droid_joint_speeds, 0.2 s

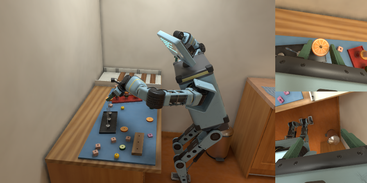R joints 88 119 -9 134 -37 115 -143, 157 -396 1195, 0 0 -100, 1 -100 0, 110. L joints 131 40 -102 102 -118 60 64, 649 171 1052, 70 -11 -71, -15 -99 1, 50. Torso joints 418. Base. Camera 338 1461 1761, 8 -89 -45, -99 -10 2

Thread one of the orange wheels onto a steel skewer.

[0.01, 0.00, -0.01, 0.00, 0.00, 0.00, 0.00, 0.00, -0.35, 0.01, -0.07, 0.03, -0.44, -0.16, 0.23, 0.56, 0.000, 0.000, 0.000, 0.00]
